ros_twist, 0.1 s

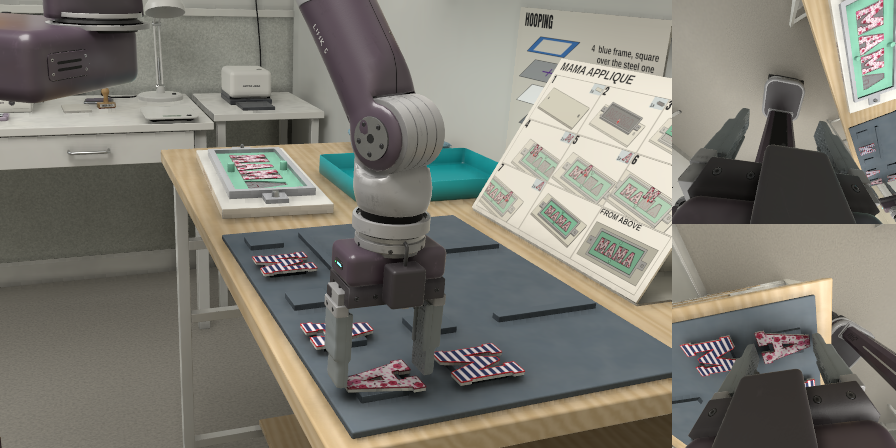R -170 -642 36, 0 1 -100, -61 79 1, 78. L 346 40 329, 0 0 -100, 0 -100 0, 94. Base. Camera -786 -782 386, 91 28 -32, 31 -95 3

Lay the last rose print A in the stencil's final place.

right_twist: {linear: {x: -0.002, y: -0.001, z: -0.020}, angular: {x: -0.02, y: -0.01, z: 0.00}}
right_gripper: {position: 0.078}
left_twist: {linear: {x: 0.000, y: 0.000, z: 0.000}, angular: {x: 0.00, y: 0.00, z: 0.00}}
left_gripper: {position: 0.094}
cmd_vel: {linear: {x: 0.000, y: 0.000}, angular: {z: 0.00}}
